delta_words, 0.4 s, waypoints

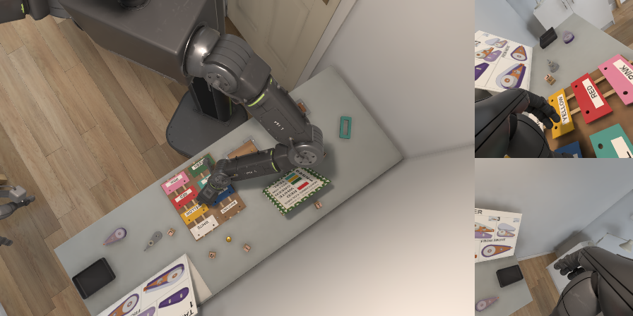R -463 598 -49, 0 100 0, -42 0 -91, 81, tips 13 -10 103, 18 89 104, 3 90 105, -11 90 102, -24 88 86. L -112 1080 15, -1 100 0, 64 1 77, 40, tips 12 -13 105, 20 -66 105, 5 -66 105, -9 -33 55, -18 -34 49. Base. Camera 1162, 1 99 14, 100 -1 0

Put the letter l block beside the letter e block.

R right 0 tipaway 0 L left 129 down 10 near 125 ccw 6 open 1t500500500i501500501r500500499l501500500 B500500500
